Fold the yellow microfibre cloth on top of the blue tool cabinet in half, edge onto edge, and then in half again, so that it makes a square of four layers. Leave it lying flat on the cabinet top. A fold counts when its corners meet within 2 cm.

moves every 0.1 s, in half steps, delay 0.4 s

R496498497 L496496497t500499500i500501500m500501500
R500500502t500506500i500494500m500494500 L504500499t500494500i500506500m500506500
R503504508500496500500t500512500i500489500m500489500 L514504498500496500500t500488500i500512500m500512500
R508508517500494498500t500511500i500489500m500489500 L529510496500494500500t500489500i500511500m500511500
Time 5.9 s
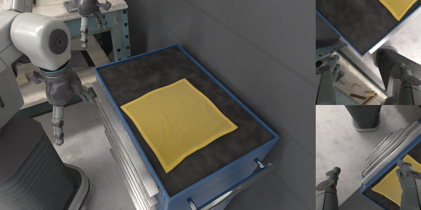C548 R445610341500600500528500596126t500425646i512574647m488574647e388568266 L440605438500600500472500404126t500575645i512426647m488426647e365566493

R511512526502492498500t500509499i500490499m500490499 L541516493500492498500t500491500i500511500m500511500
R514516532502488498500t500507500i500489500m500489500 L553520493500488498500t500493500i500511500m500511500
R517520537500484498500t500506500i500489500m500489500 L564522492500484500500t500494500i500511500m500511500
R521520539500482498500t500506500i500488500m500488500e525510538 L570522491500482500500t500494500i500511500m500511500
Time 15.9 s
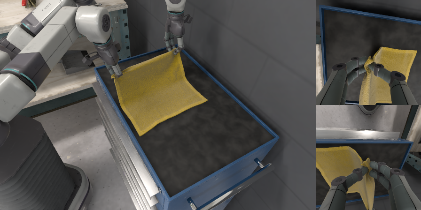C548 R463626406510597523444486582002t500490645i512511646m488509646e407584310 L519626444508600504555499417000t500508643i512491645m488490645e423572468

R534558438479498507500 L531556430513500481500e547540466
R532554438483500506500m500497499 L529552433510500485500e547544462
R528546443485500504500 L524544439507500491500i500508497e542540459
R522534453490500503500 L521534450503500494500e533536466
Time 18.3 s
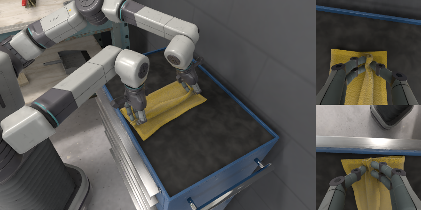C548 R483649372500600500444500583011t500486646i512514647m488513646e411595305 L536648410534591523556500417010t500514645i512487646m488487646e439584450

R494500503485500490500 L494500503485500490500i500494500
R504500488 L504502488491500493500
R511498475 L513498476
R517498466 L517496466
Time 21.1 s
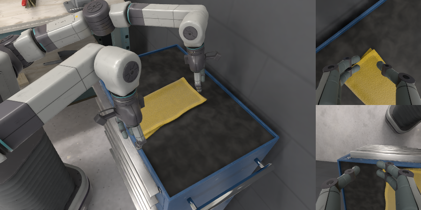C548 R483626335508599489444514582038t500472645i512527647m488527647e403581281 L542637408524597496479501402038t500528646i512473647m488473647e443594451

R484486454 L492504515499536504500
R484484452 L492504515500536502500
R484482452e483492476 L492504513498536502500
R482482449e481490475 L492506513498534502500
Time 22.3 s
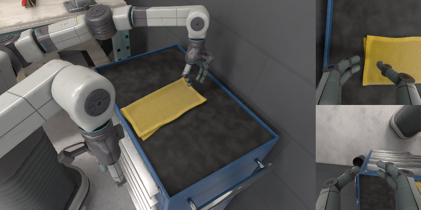C548 R474617305508599489444513582038t500472645i512527647m488527647e390579257 L539642417507598480416496446038t500528646i512473647m488473647e444600453

hold
hold
L491514495500494500500
L487534492500490500500e496506512
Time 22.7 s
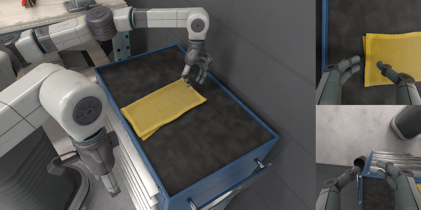C548 R472615300508599489444513582038t500472645i512527647m488527647e388579254 L539644418507598480414495449038t500528646i512473647m488473647e444601454

L487538494500490500500e496502512
L490526497500492500500e500500502
L492518497
L494510497500496498500
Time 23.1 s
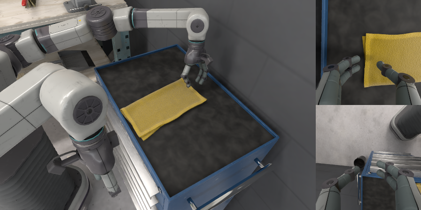C548 R472615300508599489444513582038t500472645i512527647m488527647e388579255 L538645417507598480415495448038t500528646i512473647m488473647e444602455

L496506497
L496506499t500498500i500503500m500503500
L494506497500500502500t500496499i500503499m500502500
L492506497t500492498i500506499m500506499
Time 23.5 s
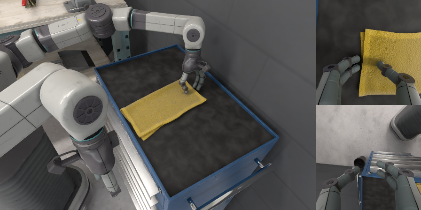C548 R472615300508599489444513582038t500472645i512527647m488527647e388579255 L537653417508598480418496443038t500528646i512473647m488473646e442601459

L489506494t500487496i500509498m500510498
L489506494499502504500t500483495i500512497m500514497
L491504495497500504500t500486495i500511496m500513497
L491502495t500490497i500509498m500510498
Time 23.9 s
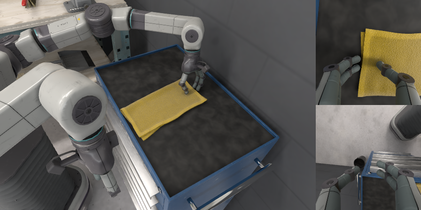C548 R472615300508599489444513582038t500472645i512527647m488527647e388579255 L537653417509598481419496442036t500527646i512475647m488473646e442601459

L490498497498500502500t500493498i500507499m500508499
L490498497i500506499
L491498495497500504500t500494498i500507498m500507499
L491500493t500493498i500508498
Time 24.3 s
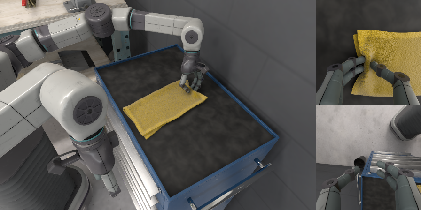C548 R472615300508599489444513582038t500472645i512527647m488527647e388579255 L536654416508598480419494442007t500510640i512487643m488486643e442601460

L491500493499500504500m500507498
L491500495t500492497m500507498
L491500495i500508497m500508498
L491500495t500492497i500509497
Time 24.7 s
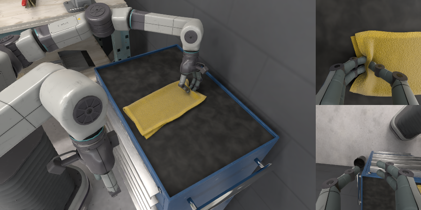C548 R472615300508599489444513582038t500472645i512527647m488527647e388579255 L534653415506597478419492442003t500508641i512489644m488488644e441601460

hold
Lt500491497m500509498
Li500509496m500509497
Li500510496
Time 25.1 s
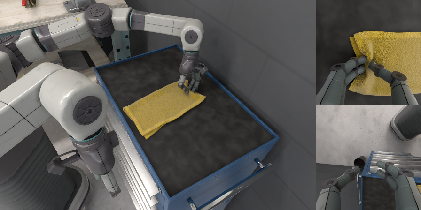C548 R472615300508599489444513582038t500472645i512527647m488527647e388579255 L534653414505597478419491442002t500508641i512489645m488488644e441601460

Lt500490495m500510496
L494500497
L489486492
L483468488t500490496m500510497
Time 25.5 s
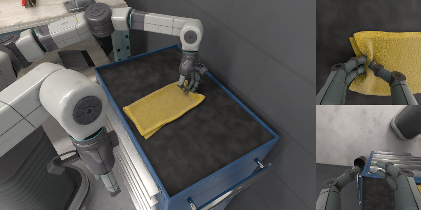C548 R472615300508599489444513582038t500472645i512527647m488527647e388579255 L533653414505597478419491442002t500508642i512489645m488489645e441601460

L476448481t500493497i500508497m500508497
L471438476t500497499i500504499m500503499
L471444478t500498500m500502499
L476460483i500504499
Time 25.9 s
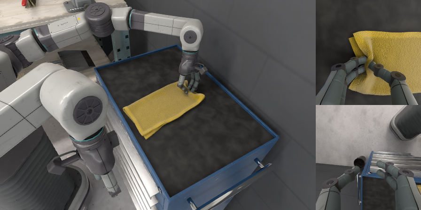C548 R472615300508599489444513582038t500472645i512527647m488527647e388579255 L533652414505598478419491442001t500507642i512489645m488489645e441601460

L487478490
Lm500503499
Li500505499
hold
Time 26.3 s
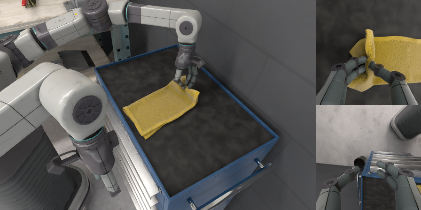C548 R472615300508599489444513582038t500472645i512527647m488527647e388579255 L528641409505597478419491442002t500508643i512489646m488489645e439595462

hold
Lt500496499i500505498m500504499
hold
L496498499
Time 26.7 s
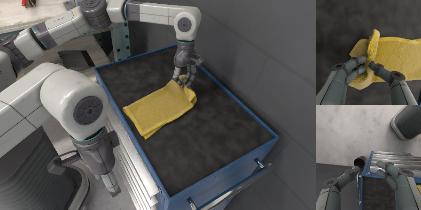C548 R473615300508599489444513582038t500472645i512527647m488527647e388579255 L527639408504598478419491442002t500508644i512489646m488489645e439594462

Li500506498
Lm500504499
L494494497
L487482490502500498500t500495498
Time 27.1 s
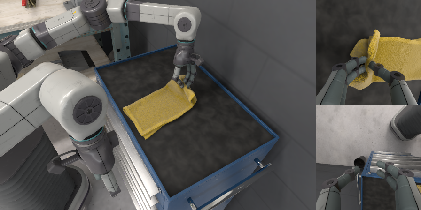C548 R472615300508599489444513582038t500472645i512527647m488527647e388579255 L526639408505597478419491442002t500508644i512489646m488490645e439594462

L476470481504502499500
L458462468506502499500
L442462454506500497500
L431480444508500497500
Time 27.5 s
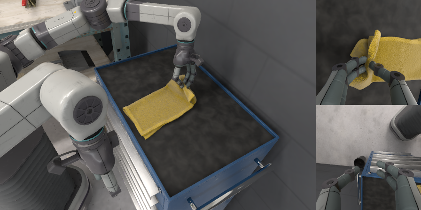C548 R472615300508599489444513582038t500472645i512527647m488527647e388579255 L526638408505598479419491442002t500509644i512490646m488490646e438593462

L425504438508502497500
L425526438506502499500
L429538442506502499500e502506500
Re503496506 L438540451
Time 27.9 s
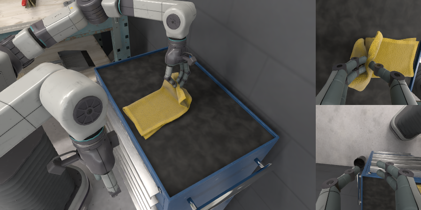C548 R472615300508599489445513582038t500472645i512527647m488527647e388579255 L515632399507598484418496442002t500508644i512489646m488490646e435588464

L447536459502500500500
L460526468
L470520480
R498498498 L485508488
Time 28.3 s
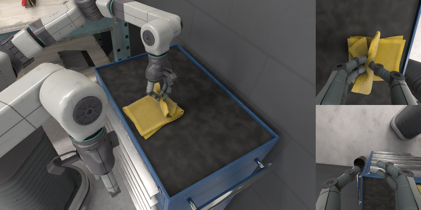C548 R472615300508599489444513582038t500472645i512527647m488527647e388579255 L502639388508599488418500443002t500508644i512489646m488490646e434587465

L495500495
hold
hold
hold
